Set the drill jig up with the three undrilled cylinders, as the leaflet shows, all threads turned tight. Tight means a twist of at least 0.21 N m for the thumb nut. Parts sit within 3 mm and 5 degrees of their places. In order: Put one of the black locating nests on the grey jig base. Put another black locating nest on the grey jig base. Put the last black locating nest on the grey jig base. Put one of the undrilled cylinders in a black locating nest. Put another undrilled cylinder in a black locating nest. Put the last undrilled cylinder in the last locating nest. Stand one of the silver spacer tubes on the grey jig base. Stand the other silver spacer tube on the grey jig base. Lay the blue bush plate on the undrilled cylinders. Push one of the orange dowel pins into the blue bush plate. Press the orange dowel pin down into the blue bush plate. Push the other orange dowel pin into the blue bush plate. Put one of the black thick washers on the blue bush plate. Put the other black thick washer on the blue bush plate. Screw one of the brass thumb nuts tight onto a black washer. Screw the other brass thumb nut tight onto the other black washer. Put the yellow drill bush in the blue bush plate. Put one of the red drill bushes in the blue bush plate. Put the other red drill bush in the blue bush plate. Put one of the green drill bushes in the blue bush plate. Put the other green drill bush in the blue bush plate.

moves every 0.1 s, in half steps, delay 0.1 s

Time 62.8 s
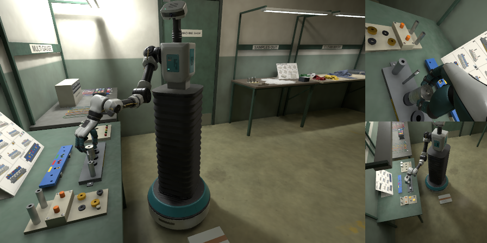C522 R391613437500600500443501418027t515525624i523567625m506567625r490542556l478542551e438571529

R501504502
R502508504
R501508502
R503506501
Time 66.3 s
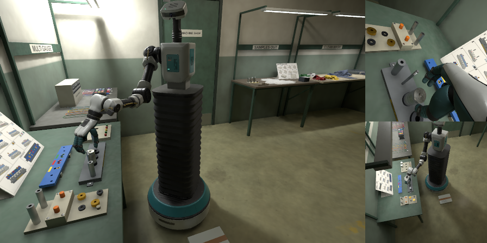C522 R391609437500600500443500418048t515515624i524578626m506578626r490540565l478539559e438571529

R448464585500512500500
R440486601500512500500
R440498601502512499500
R442504600502512499500
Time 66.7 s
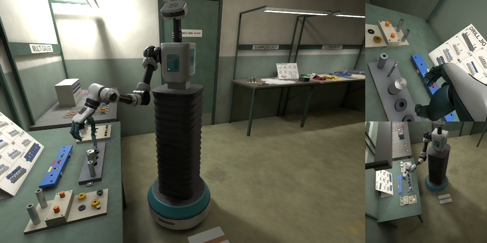C522 R382601451500600499438499422048t515515624i524578626m506578626r490540566l479539560e434577537

R442506600500514500500
R441506598500512500500
R441504598501512502500
R439504599501512502500
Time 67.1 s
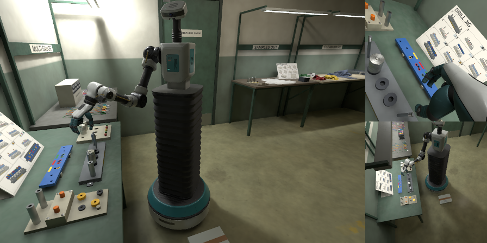C522 R370603470500600499431500428048t515515624i524578626m506578626r490540566l479539560e425585552

R440506601500512500500
R440506601500512500500
R440506601502512499500
R442504600500514500500
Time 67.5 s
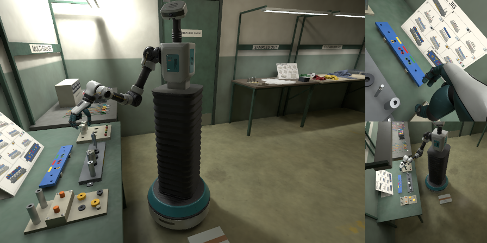C522 R358604490499600500425499433048t515515624i524578626m506578626r490540566l479539560e412587572

R439504599500514500500
R442506600500512500500
R444506594500510500500
R447510588500510500500
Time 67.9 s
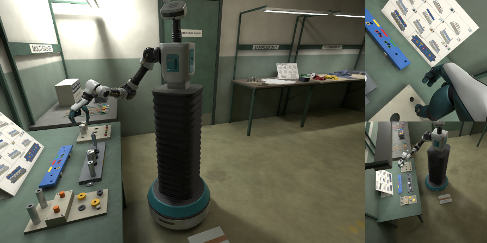C522 R345606510500600500420499440048t515515624i524578626m506578626r490540566l479539560e396578597

R457516568500510500500
R478528537
R494528514
R501516502
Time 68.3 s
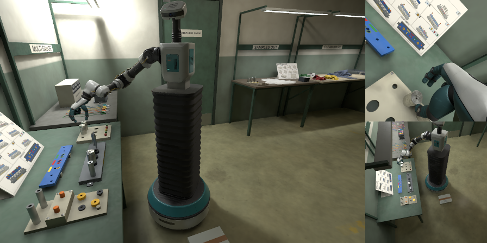C522 R337610524500600499416499445048t515515624i524578626m506578626r490540566l479539560e386563614

hold
hold
R500514500
R500530500
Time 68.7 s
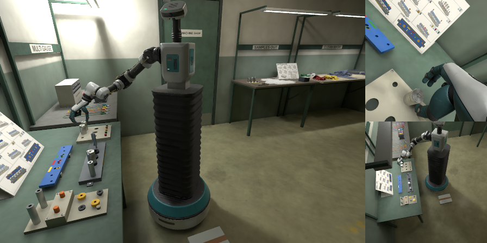C522 R337612524500600500416499445048t515515624i524578626m506578626r490540566l479539560e387564614

R502538499
R503536496
R503528496
R502520499
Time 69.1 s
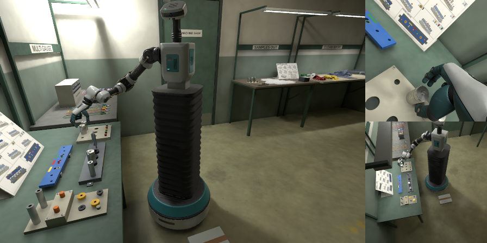C522 R336619524500600500416500445048t515515624i524578626m506578626r490540566l479539560e391570611

R502510499
hold
R502498499
hold
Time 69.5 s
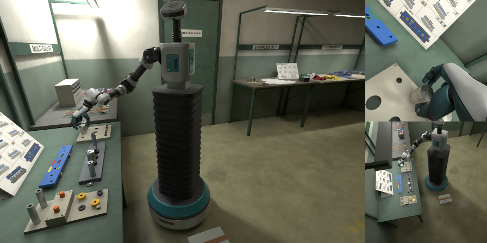C522 R337622524500600500416500445048t515515624i524578626m506578626r490540566l479539560e394573610

hold
Rt500505500i500495500m500494500
hold
Rt500505500i500495500m500494500
Rt500504500i500495500m500494500
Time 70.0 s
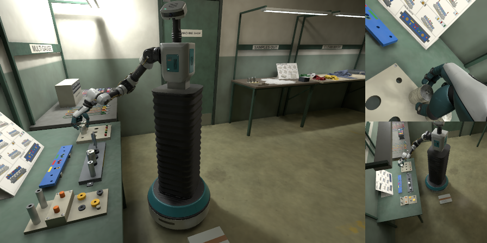C522 R336622524500600500416499445039t515519625i524574626m506573626r490540566l479539560e394572610

Rt500504500i500495500m500494500
Rt500504500i500495500m500494500
Rt500501500i500494500m500497500
Rt500501500i500499500m500498499
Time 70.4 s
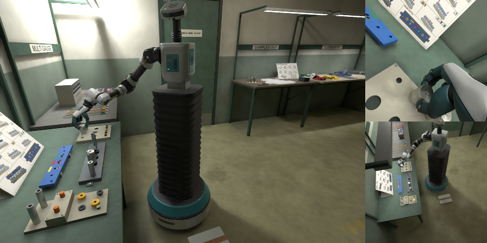C522 R336622524500600500416499445031t515522625i524569626m506568626r490540566l479539560e394572610

Rt501515497i499494498m500493497r500500499l500500499
Rt502528491i498489496m500488494r500500497l500500497
Rt503532489i498486496m500485494
Rt503530490r500500497l501500497
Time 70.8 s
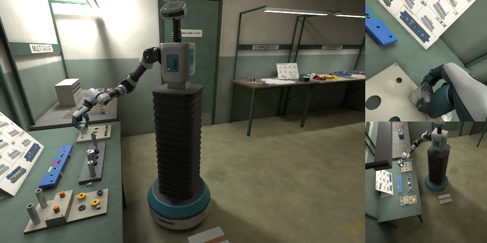C522 R336622524500600500416500445028t515524624i523567625m506567625r490540564l479539558e394572610

R502484499i498485496m499484494r500500497
R502464499r500500497l501501498
R507450483i498485495r500500497l500500498
R517448454500496500500
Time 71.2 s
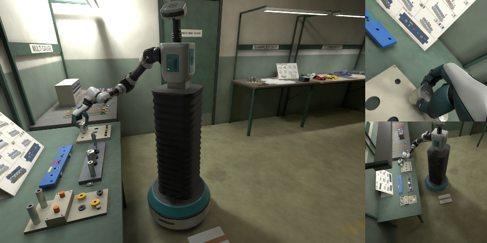C522 R336618524499600500416499445027t515524624i523567626m506566625r490540560l479540555e392571611

R528458422500494500500t503533487i498483494m500483493r500501497l500500498
R535474398500492500500t503535486i498483494l500501498
R542486386500490500500
R543488383501490502500r499501499l500501499
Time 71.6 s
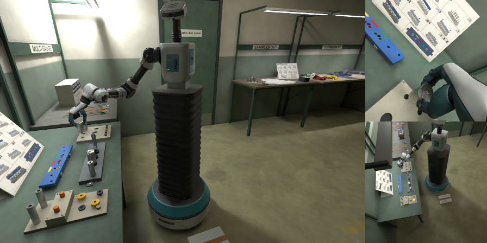C522 R342612508500600499419500442027t515525624i523567625m506566626r491541557l479540552e396578597

R547488388501490502500
R554488391500490500500
R563488396500490500500t503534487i498482494m499482492r500501499l500501499
R570488401500490500500
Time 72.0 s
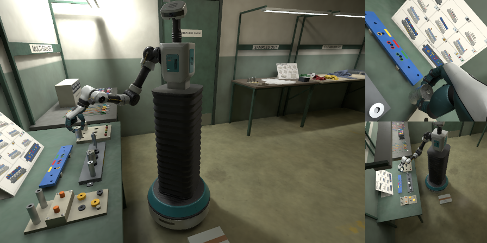C522 R351611486500600500423500436027t515525624i524567625m506566626r490541557l478541552e409585570

R578488408498490501500
R583488415498490501500
R589488418498490501500
R593488421500490500500
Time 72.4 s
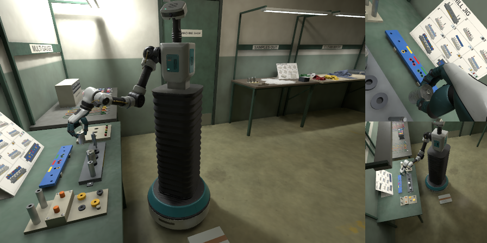C522 R366609468500600500428500431027t515525624i524567625m505566626r490542556l478542551e422584552

R592490424500492500500
R587492428500492500500
R567504447498494501500
R542520468498494501500
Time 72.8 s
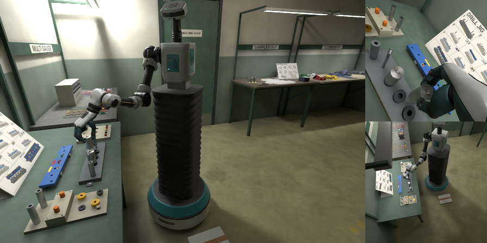C522 R381608455500600500431500427027t515525624i524567625m505566626r490542556l478542551e435580540

R519526489
R506514499
hold
hold
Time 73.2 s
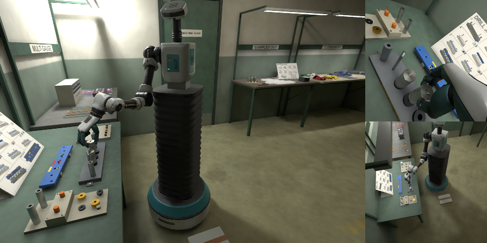C522 R386613450499600500433499426027t515525624i524567625m505566626r490542556l478542551e439580538

hold
hold
hold
hold
R504496503
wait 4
R501500502
R501504502
R501506502
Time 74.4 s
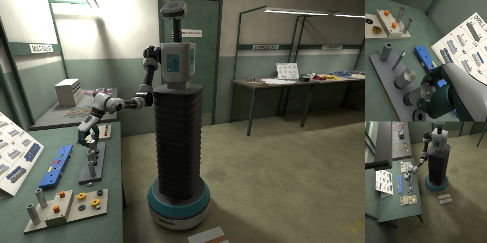C522 R387613450499600499433499426027t515525624i524567625m505566626r490542556l478542551e439580539

R503506501
R503506501
R504506503
R503506501
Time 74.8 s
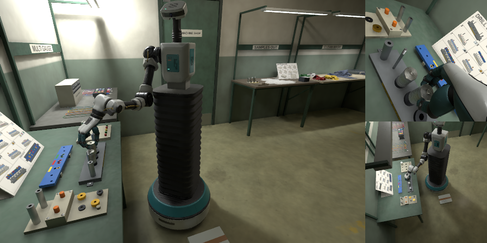C522 R386615450499600500433499426027t515525624i524567625m505566626r490542556l478542551e439580539

R503506501
R503506501
R501506502
R501508502
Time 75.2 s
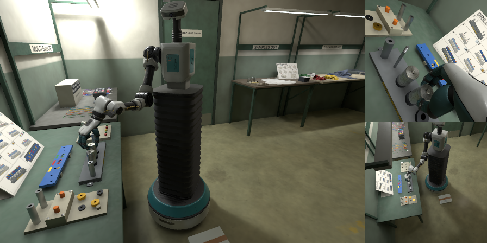C522 R386617450499600500433499426027t515525624i524567625m505566626r490542556l478542551e439580539

R503508501
hold
hold
hold
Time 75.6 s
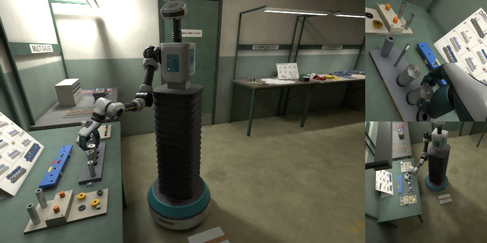C522 R386619450499600499433499426027t515525624i524567625m505566625r490542556l478542551e439581540

hold
R503498501t501520494i498490497m501490496
Rt500502500i500499500m500499500
Rt500498500i500502500m500502500
Rt500497500i500504500m499504500
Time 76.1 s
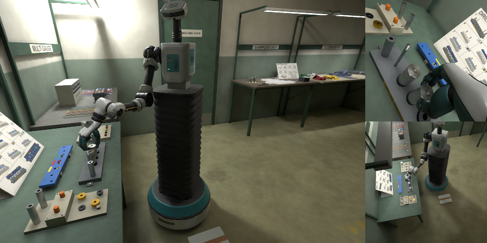C522 R387619450499600499433499426030t515523625i524567625m506567626r490542556l478542551e439581540

Rt500493500i500509500m500509500r500499502l500499501
Rt500490500i500511500m500511500r500499504l500499504
Rt500494500i500506500m501507500l500499503
Rt500499500r500499506l501499505
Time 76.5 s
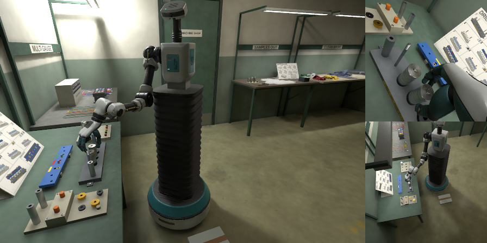C522 R387620450499600500433499426045t515516625i524576626m505576626r490541558l478541552e439581540

hold
Rr500500504l500500503
R503488501r500500502l500500502
R503468501r500500502
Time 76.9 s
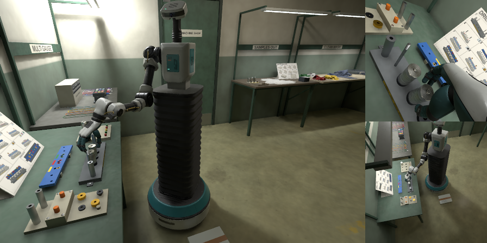C522 R386619450499600500433499426048t515515625i524578625m506578626r490540564l478540558e439581540

R501440502500502500500
R502416504500504500500l501499501
R490412520500510500500
R471432554500518500500
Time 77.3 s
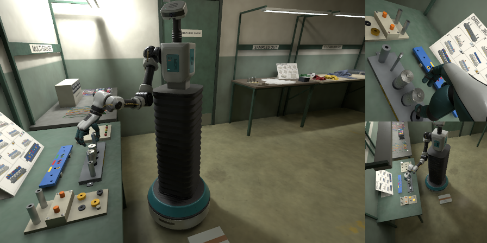C522 R386608451499600499432499427048t515515625i524578625m506578626r490540566l479539559e439579538

R450462585502526499500
R442486600502528499500
R438498601500530500500
R440504601500528500500
